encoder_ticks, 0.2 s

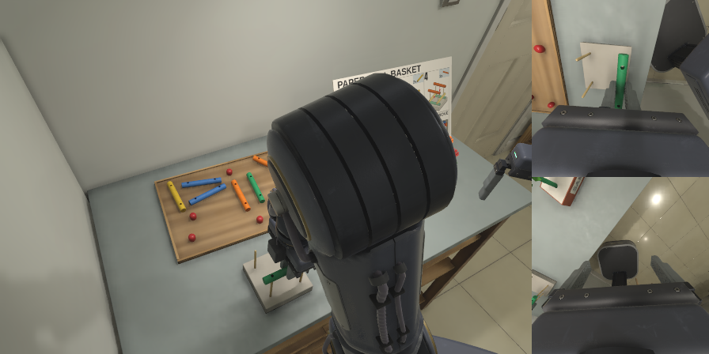R joints -39 30 -16 93 -11 66 30, 442 -58 1049, 0 0 -100, 0 -100 0, 110. L joints 27 -5 -9 140 -29 36 -60, 217 350 936, 0 0 -100, -72 -69 0, 15. Torso joints 538. Base. Camera -128 320 1557, 67 17 -72, 28 -96 4
1608,2394,1869,3111,1919,2800,2388,110,2356,1991,1946,3636,1716,2463,1364,15,538,0,0,2048

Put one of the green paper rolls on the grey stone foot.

1608,2394,1869,3111,1920,2800,2388,110,2361,2016,1942,3642,1702,2431,1376,11,538,0,0,2048
